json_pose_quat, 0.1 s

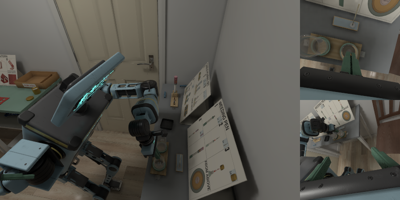R 219 -376 325, 61 49 -62, 29 -87 -40, 110. L 515 -30 96, 35 3 -94, 7 -100 0, 2. Base. Camera 615 -440 782, -22 75 -62, 97 24 -5
{"right": {"position": [0.219, -0.376, 0.325], "rotation": [0.246, -0.898, -0.064, -0.359], "gripper": 0.110}, "left": {"position": [0.515, -0.030, 0.096], "rotation": [0.007, -0.984, -0.033, -0.177], "gripper": 0.002}, "base": [0.000, 0.000, 0.000]}

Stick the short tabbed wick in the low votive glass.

{"right": {"position": [0.219, -0.377, 0.325]}, "left": {"position": [0.514, -0.030, 0.092], "rotation": [0.007, -0.984, -0.032, -0.177], "gripper": 0.000}}
